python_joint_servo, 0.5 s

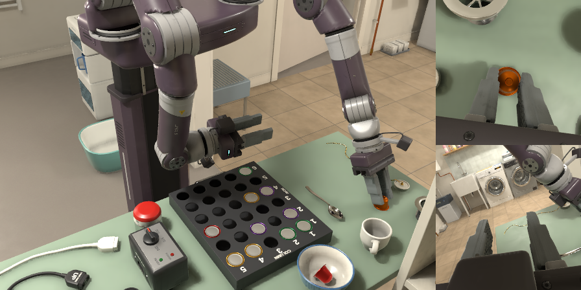R joints 6 62 63 68 -80 -95 -3, 350 -1 175, 29 96 4, 95 -28 -16, 44. L joints -2 64 57 29 -56 -1 -127, 599 172 27, 50 -3 -87, -7 -100 -1, 25. Torso joints 858. Base. Camera 933 -636 722, -62 53 -57, 65 76 0
right.servo_j([0.110, 1.074, 1.097, 1.195, -1.399, -1.653, -0.060])
right.gripper.move(0.044)
left.servo_j([-0.027, 1.121, 0.989, 0.514, -0.974, -0.015, -2.213])
left.gripper.move(0.025)
torso.move(0.858)
base.move(0.000, 0.000, 0.000)

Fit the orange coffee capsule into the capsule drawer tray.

left.servo_j([0.044, 1.026, 0.563, 1.179, -1.156, -0.233, -2.000])
left.gripper.move(0.022)
